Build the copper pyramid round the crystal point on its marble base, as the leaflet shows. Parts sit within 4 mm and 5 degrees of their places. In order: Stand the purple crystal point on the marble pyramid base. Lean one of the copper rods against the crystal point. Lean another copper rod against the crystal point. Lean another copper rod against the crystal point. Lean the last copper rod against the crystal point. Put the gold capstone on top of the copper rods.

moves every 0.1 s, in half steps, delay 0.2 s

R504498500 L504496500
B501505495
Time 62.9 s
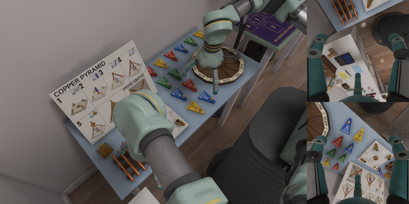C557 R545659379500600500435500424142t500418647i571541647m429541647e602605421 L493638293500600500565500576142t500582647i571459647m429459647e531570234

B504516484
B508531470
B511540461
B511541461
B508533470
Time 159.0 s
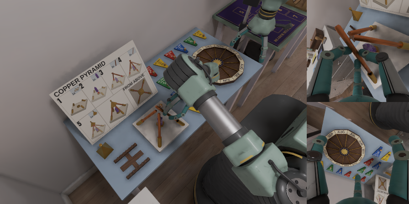C557 R599658417500600500426500433142t500418647i571541647m429541647e668609428 L506689356428551453462528588022t500510646i520488646m480487647e519611342

L504502496
L506504497
L508508497
L508508497
L510508497
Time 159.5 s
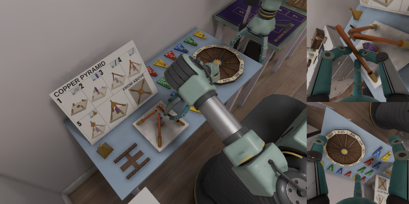C557 R599658417500600500426500433142t500418647i571541647m429541647e668609428 L507690356428550452462529588022t500510646i520488646m480487647e519612342

L508508497
L508508497
L508510497
L508510497
L510510497
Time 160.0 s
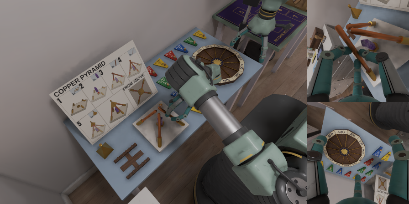C557 R599658417500600500426500433142t500418647i571541647m429541647e668609428 L509692355428550452462529588022t500510646i520488646m480487647e520614343

L508508497e502518504
L508508497
L508508497
L508510497
L510510497
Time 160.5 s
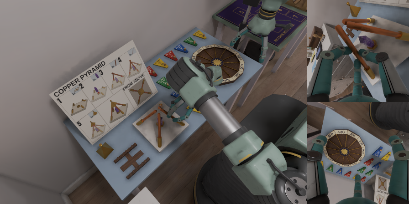C557 R600658417500600500426500433142t500418647i571541647m429541647e668609428 L511695355428550452462529588022t500510646i520488646m480487647e520617344

L508510497
L508508497
L506506499
hold
L502500498
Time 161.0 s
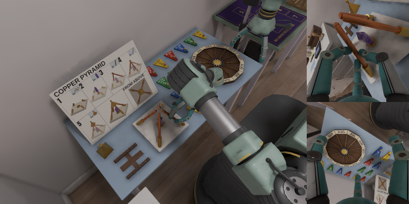C557 R599658417500600500426500433142t500418647i571541647m429541647e668609428 L513697355428550452462529588022t500510646i520488646m480487647e521619345

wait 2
Lt500494497i500500501m500501500
Lt500499500i499500500m500500501
Lt500502500i501500500m498500500
Lt500503500i503500499m497500499
Lt500504499i504499499m496499499
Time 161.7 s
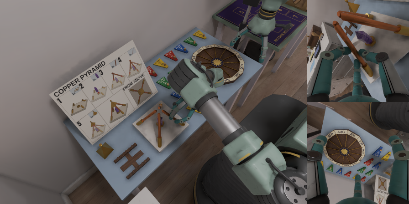C557 R599658417500600500426500433142t500418647i571541647m429541647e668609428 L513698355428550452462529588024t500511647i520486646m480486647e522619345

Lt500512500i508496500m492497500
Lt500514500i508496501m492497500
Li505498501m495498500
L500498496i501501500m500501500
Lt500502500i497502500m503502500
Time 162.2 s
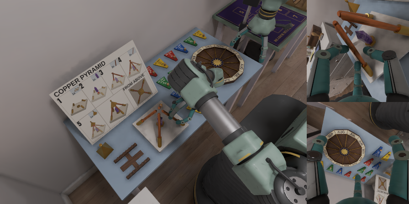C557 R600658417500600500426500433142t500418647i571541647m429541647e668609428 L513698355428550452462529588046t500526646i528483646m471483647e522619345

Li495503500m504503500
Li496502500
hold
hold
hold
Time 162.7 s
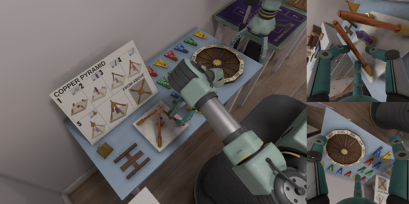C557 R599658417500600500426500433142t500418647i571541647m429541647e668609428 L513698355428550452462529588041t500528646i524486646m475486647e522619345

hold
L504494500
L511486507
L519470514
L523448518
L515424515
L497402508
L470388495504496496500
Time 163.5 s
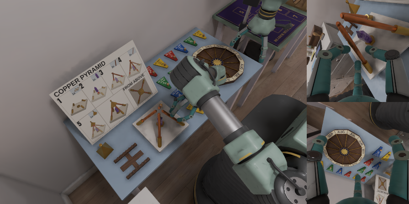C557 R599658417500600500426500433142t500418647i571541647m429541647e668609428 L516693358428550452462529588040t500528646i524486646m475486647e525614346

L443384483513490491500
L422390473521484486500e422412409
L405400464528478482500
L393414457530476481500
L388430452532474479500
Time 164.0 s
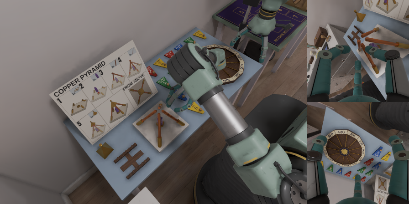C557 R600658417500600500426500433142t500418647i571541647m429541647e668609428 L508672357433558453459525588040t500528646i524486646m475486647e515595333

L386446450532474479500
L384460448534472479500
L382474448534474479500
L382488448534474479500
L384500446534474477500
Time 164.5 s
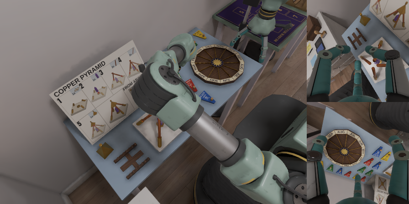C557 R599658417500600500426500433142t500418647i571541647m429541647e668609428 L485660348452577457446513583040t500528646i524486646m475486647e497589306

L386512446534474479500
L388524446534472479500
L390536446534474479500
L392548448534474479500
L394562449534474479500
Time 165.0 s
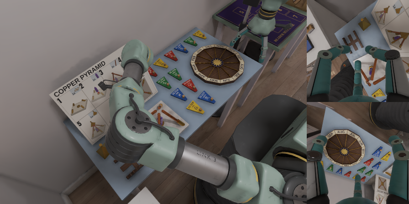C557 R599658417500600500426500433142t500418647i571541647m429541647e668609428 L462662338473591470432504573040t500528646i524486646m475486647e485598285

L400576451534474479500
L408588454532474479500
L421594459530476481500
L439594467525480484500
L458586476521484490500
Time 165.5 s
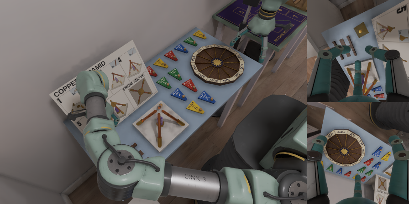C557 R599658417500600500426500433142t500418647i571541647m429541647e668609428 L442677329493599489420501560040t500528646i524486646m475486647e479613273

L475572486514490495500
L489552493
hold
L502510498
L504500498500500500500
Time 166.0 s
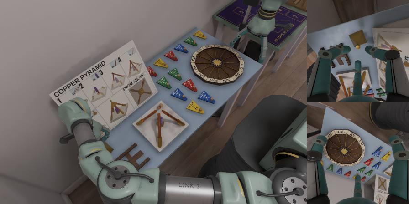C557 R599658417500600500426500433142t500418647i571541647m429541647e668609428 L434693326500600500415500553040t500528646i524486646m475486647e478624271

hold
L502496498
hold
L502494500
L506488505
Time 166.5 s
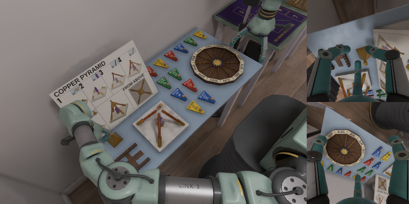C557 R599658417500600500426500433142t500418647i571541647m429541647e668609428 L434694326500600500415500553040t500528646i524486646m475486647e478624271

L511480511
L524476526
L537478541
L545488554
L547498560500500498500
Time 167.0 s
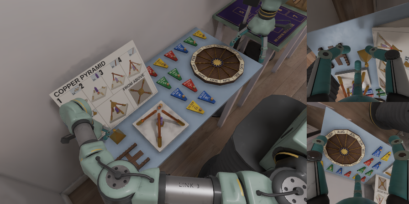C557 R599658417500600500426500433142t500418647i571541647m429541647e668609428 L436691328500600500415500553040t500528646i524486646m475486647e478622272

L540510552
L531518537
L518514520
L509508507
hold
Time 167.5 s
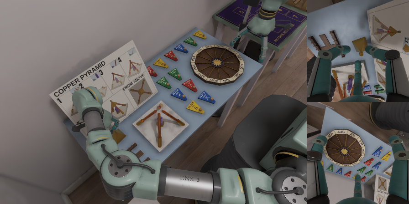C557 R599658417500600500426500433142t500418647i571541647m429541647e668609428 L444692339501600500415501553040t500528646i524486646m475486647e479623278

hold
hold
L502496498
hold
L504496498
hold
L504496500
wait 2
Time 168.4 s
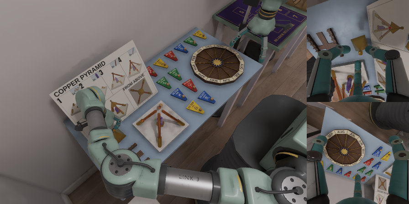C557 R599658417500600500426500433142t500418647i571541647m429541647e668609428 L445693339501600500415501553040t500528646i524486646m475486647e479623278

L509498507t500496500i496502500m504502500
L515500515
L520510522t500496500i496502500m504502500
L518520522500500502500t500499500i499501500
L513532513t500495499i494504498m507504498
L507538507t500499499i498502499m502501499
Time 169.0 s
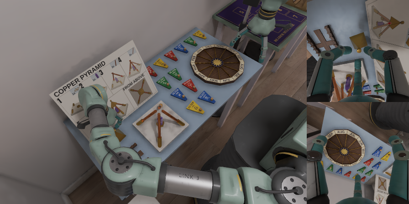C557 R599658417500600500426500433142t500418647i571541647m429541647e668609428 L447694342500600500415500553032t500524646i520488646m479488647e479624280

L504538500t500495498i493504497m507504497
L502532498502500500500t500499500i499500500m501501500
L502522498t500496499i496503498m505503498
Lt500494498i493504497m508505497
Lt500503501i504498502m496498502
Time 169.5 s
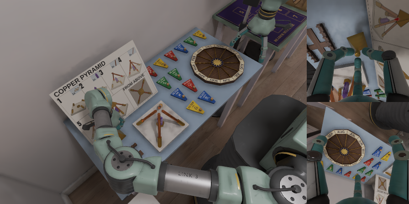C557 R599658417500600500426500433142t500418647i571541647m429541647e668609428 L448702343500600500415500553020t500519645i515491644m485491645e479628281

Lt500505502
Li508496504m492495504
Li503498501m496498501
Lt500496500i496502500m504502500
hold
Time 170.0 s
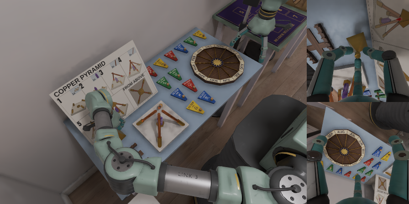C557 R599658417500600500426500433142t500418647i571541647m429541647e668609428 L448702343500600500415500553028t500522646i519489647m481489647e479629281

Lt500496500
Lt500496500i496502500m505502500
Lt500496500i496502500m504502500
Lt500496500i496502500m504503500
Lt500496500i496503500m504503500
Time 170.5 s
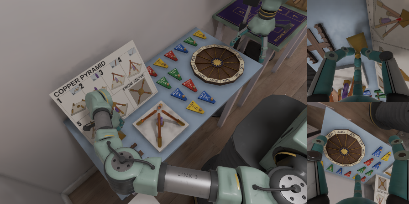C557 R599658417500600500426500433142t500418647i571541647m429541647e668609428 L448702343500600500415500553014t500515646i513492647m488493647e479629281

Lt500500501i501500500m505503500
Lt500497498i495503497m505503497
Lt500493496i490506494m510505494
Li489506494
hold
Lm508505495
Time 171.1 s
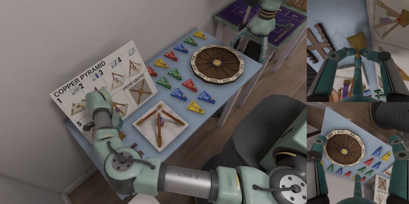C557 R599658417500600500426500433142t500418647i571541647m429541647e668609428 L448702343500600500415500553009t500513646i512493646m491494647e479629281

Li491505495
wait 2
L502480498
L506460499
L512434501
L522414504
L538394507500502500500t500493497i490506495m509505494
L553384511t500492496i489507494m511506493
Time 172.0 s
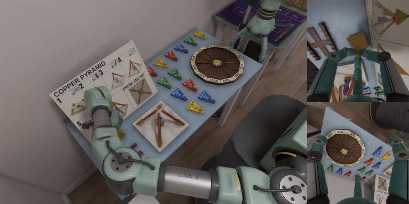C557 R599658417500600500426500433142t500418647i571541647m429541647e668609428 L449695344500600501415499553009t500513646i512493646m490495646e479624280

L571380514500504500500t500491495i488507493m512506492
L585384517500504500500t500490495i487508492
L595392520
L604400523498506500500m512507493
L610410526498506498500
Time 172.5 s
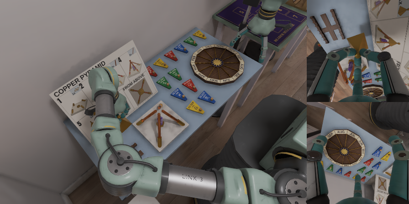C557 R599658417500600500426500433142t500418647i571541647m429541647e668609428 L462672347499600501416499555009t500513646i511494646m491495646e480611277

L618420526498508498500
L622436527500506498500
L622454527500506500500
L608482523500506500500
L591506518
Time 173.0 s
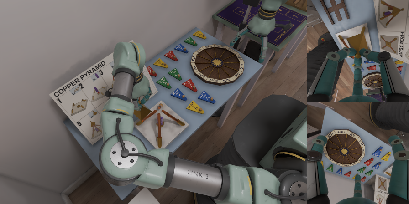C557 R599658417500600500426500433142t500418647i571541647m429541647e668609428 L486657352499600500419499558009t500513646i511494646m491495646e483602281

L561526511500504498500
L536532505
L516526501
L504516498
L502508498
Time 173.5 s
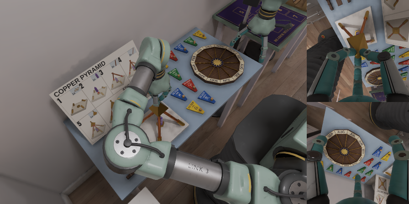C557 R599658417500600500426500433142t500418647i571541647m429541647e668609428 L498661355500600500420500560009t500513646i511494646m491495646e483604286

hold
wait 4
L500496496
hold
hold
L500498498
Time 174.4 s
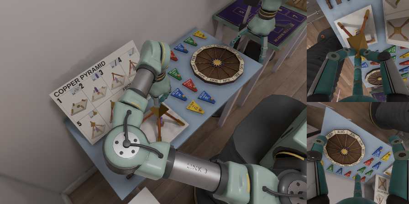C557 R599658417500600500426500433142t500418647i571541647m429541647e668609428 L498663355500600500420500560009t500513646i511494646m491495646e483605286

L500500498500500502500
L500504500500498502500
L500504498
L500506498
L500506498
L500510498
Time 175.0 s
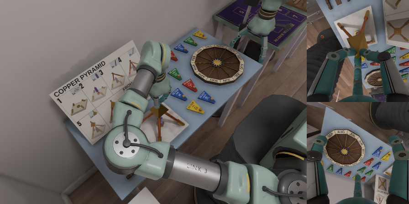C557 R599658417500600500426500433142t500418647i571541647m429541647e668609428 L498664355499600500420499560009t500513646i511494646m491495646e483606286

L502510498
L502512498
L502510498
L500510498
L500510498
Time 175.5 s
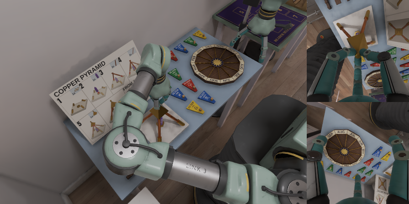C557 R599658417500600500426500433142t500418647i571541647m429541647e668609428 L498667355499600500420499560009t500513646i511494646m491495646e482607286

L500512496
L502512496
L502512498
L502510498
L502508498
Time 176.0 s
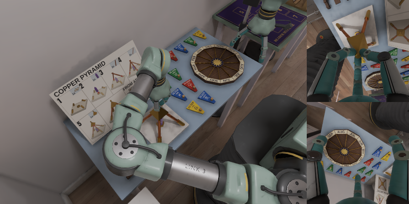C557 R599658417500600500426500433142t500418647i571541647m429541647e668609428 L498670355499600500420499559009t500513646i511494646m491495646e482609286

hold
hold
hold
hold
L500498498t500493496i491506495m508505495
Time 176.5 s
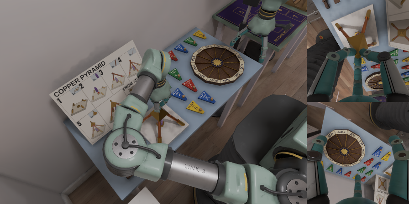C557 R599658417500600500426500433142t500418647i571541647m429541647e668609428 L498671355499600500420499560009t500513646i511494646m491495646e482610286

Lt500498499i497502499m502501499
Lt500501500i501500500m499500500
Lt500502500i502499500m498499500
Lt500503500i503498500m497498500
Lt500504500i504498500m496497500
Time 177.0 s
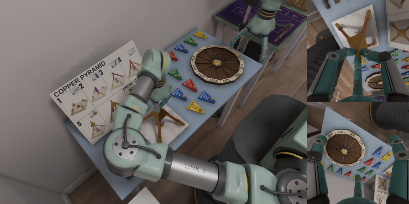C557 R599658417500600500426500433142t500418647i571541647m429541647e668609428 L498671355499600500420499560012t500515646i513493646m489494646e482610286

Lt500513500i511494500m487492500
Lt500521500i517490500m481489500
Lt500523500i520488500m479488500
Lm485491500
hold
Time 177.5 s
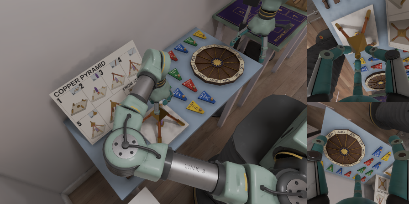C557 R599658417500600500426500433142t500418647i571541647m429541647e668609428 L498671355499600500420499560052t500536646i529484647m472483646e482610286

Lm496498500
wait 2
L502496498
L502484498
L504468496
L508446495
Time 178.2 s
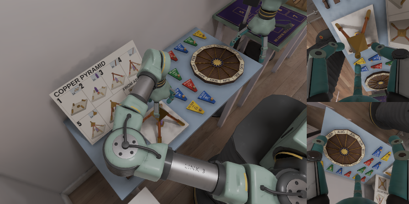C557 R599658417500600500426500433142t500418647i571541647m429541647e668609428 L498671355499600500420499560070t500543646i537479646m463479646e482610286

L517430489
L534414483
L550408474
L563412467
L567424466498500500500
